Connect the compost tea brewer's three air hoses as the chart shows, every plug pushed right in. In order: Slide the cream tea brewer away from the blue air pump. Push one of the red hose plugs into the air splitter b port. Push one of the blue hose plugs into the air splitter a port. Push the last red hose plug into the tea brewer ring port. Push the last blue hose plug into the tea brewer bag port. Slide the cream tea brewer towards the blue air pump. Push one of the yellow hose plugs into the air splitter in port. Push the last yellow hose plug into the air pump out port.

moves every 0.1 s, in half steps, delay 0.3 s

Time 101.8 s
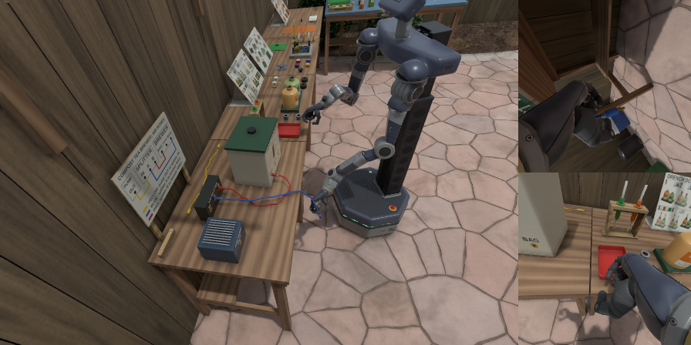C545 R541741577476590463416500555015t517526607i517568608m506544574r490540566l478539560e612739636 L542824475503554416597480490015t517474606i518432607m506457574r490460566l478461560e625739509

hold
hold
hold
Lt500495500i500504500
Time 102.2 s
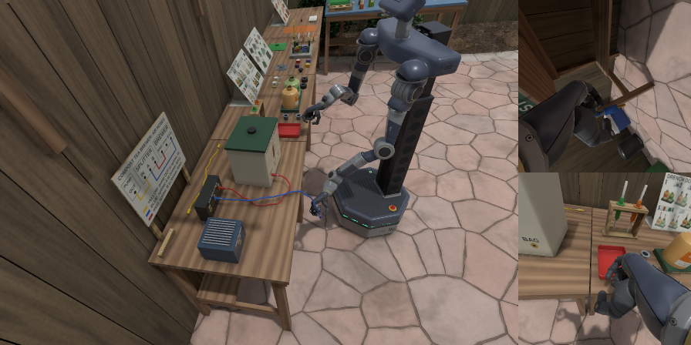C545 R541741577476590463416500555015t517526607i517568608m506544574r490540566l478539560e612739636 L542825472502554416598480490015t517474606i518432607m506457574r490460566l478461560e624738508

hold
Li500504501
Li501505501
Li501505500
Lt501499500i501506500
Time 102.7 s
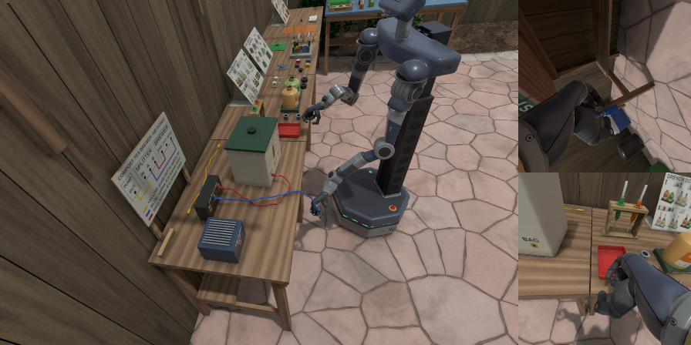C545 R541741577476590463416500555015t517526607i517568608m506544574r490540566l478539560e612739636 L542824472502554416598480490009t517470607i518435607m506457574r490460566l478461560e624738508

Lt500497500i500506500
Lt500497500i500505500
Li500502499
Lt501490494i502510493m500500498r500500499l501500498
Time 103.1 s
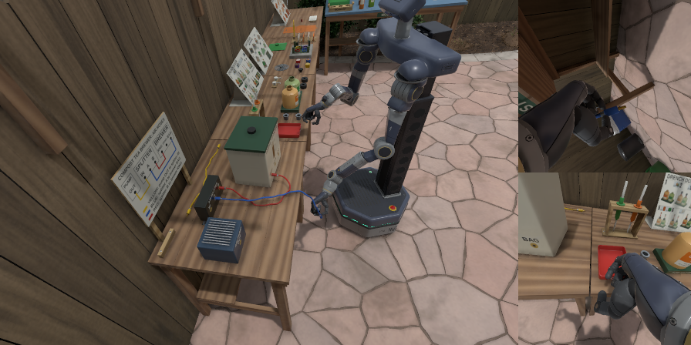C545 R541741577476590463416500555015t517526607i517568608m506544574r490540566l478539560e612739636 L542824472502554416598480490004t517468607i519441608m506457574r490460566l478461560e624738508

Lt503482488i504518487m500500497r500500497
Lt503476484i505522483m500500497l501500497
Lm500500497r500500497
Lt503475483i505523482m500500497r500500497l501500497
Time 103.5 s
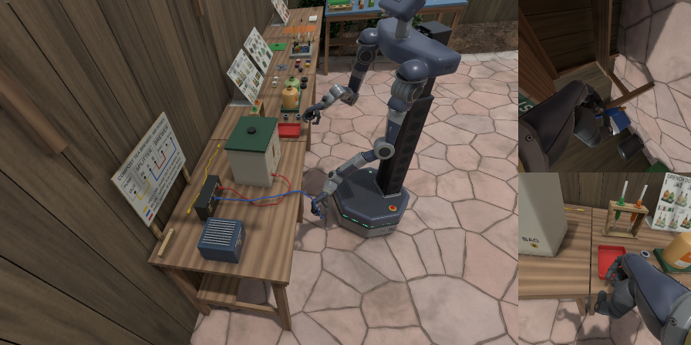C545 R541741577476590463416500555015t517526607i517568608m506544574r490540566l478539560e612739636 L542824472502554416598480490003t517467607i518443608m507457573r490460565l479461559e624738508

Li505523483m500500497r500500497
Lm500500497r500500497l500500498
Lt503474481m500500497r500500497l500500498
Lt502482489i503516490m500500499r500500499
